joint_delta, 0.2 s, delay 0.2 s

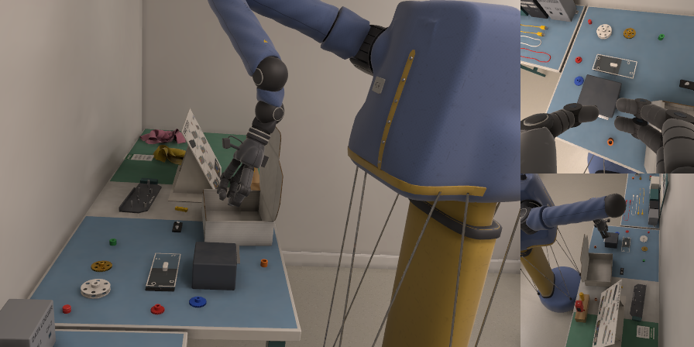R joints 114 17 -128 138 -54 -31 -67, 564 -20 196, 39 15 -91, 2 -99 -15, 23, tips 0 -24 159, 15 22 160, -15 22 160. Torso joints 850. Camera 839 1090 666, -29 -90 -32, -96 28 8

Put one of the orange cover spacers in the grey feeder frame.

R437448491458499614512499t500500500i500500500m500500500
